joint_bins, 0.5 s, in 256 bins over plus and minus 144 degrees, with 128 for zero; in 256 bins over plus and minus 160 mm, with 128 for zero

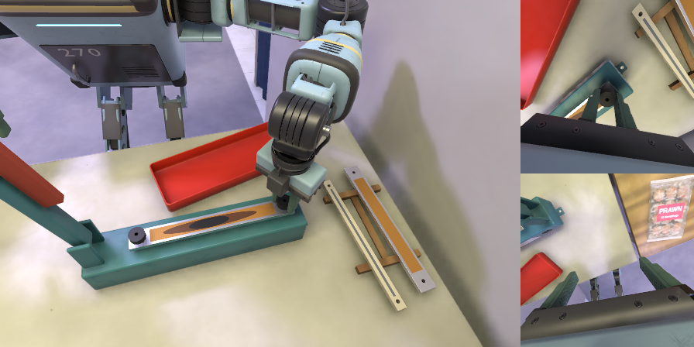R joints 148 31 -92 102 -65 96 -108, 465 -115 242, 0 0 -100, 0 -100 0, 110. L joints 132 62 -97 92 95 -92 167, 538 407 104, 0 1 -100, 68 73 0, 26. Torso joints 339. Base. Camera 874 311 636, -60 8 -79, 8 100 4

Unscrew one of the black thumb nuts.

128 128 128 128 128 128 128 255 129 128 127 128 128 129 116 88 127 128 128 128
